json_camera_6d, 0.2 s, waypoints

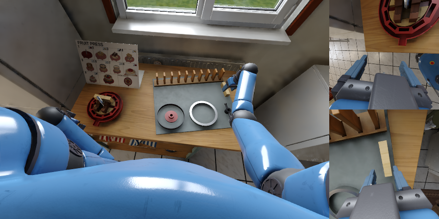R 441 -143 887, -2 29 96, 100 -8 5, 50. L -476 71 663, -30 20 93, 87 46 18, 94. Base. Camera 785, 0 -47 -88
{"right": {"position": [0.441, -0.143, 0.887], "rotation": [-0.094, -0.954, 0.284, 0.995, -0.084, 0.049], "gripper": 0.050}, "left": {"position": [-0.476, 0.071, 0.663], "rotation": [0.397, -0.864, 0.311, 0.867, 0.464, 0.181], "gripper": 0.094}, "base": [0.000, 0.000, 0.000]}

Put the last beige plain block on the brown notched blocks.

{"right": {"position": [0.449, -0.144, 0.889], "rotation": [-0.094, -0.955, 0.282, 0.995, -0.085, 0.046], "gripper": 0.050}, "left": {"position": [-0.476, 0.072, 0.663], "rotation": [0.397, -0.864, 0.311, 0.867, 0.464, 0.181], "gripper": 0.094}, "base": [0.000, 0.001, 0.000]}
